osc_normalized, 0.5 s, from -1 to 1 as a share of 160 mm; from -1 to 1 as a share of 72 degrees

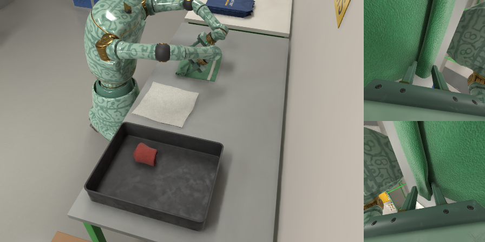R 529 -87 32, -74 -1 -67, 67 0 -74, 36. L 530 133 33, -73 -1 -68, -68 -2 73, 38. Base. Camera 877 -1438 1063, -18 67 -72, 96 27 1

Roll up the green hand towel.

[-0.118, 0.006, 0.241, 0.009, -0.499, 0.004, 0.09, -0.126, -0.007, 0.237, 0.010, -0.490, -0.004, 0.08, 0.000, 0.000, 0.000]
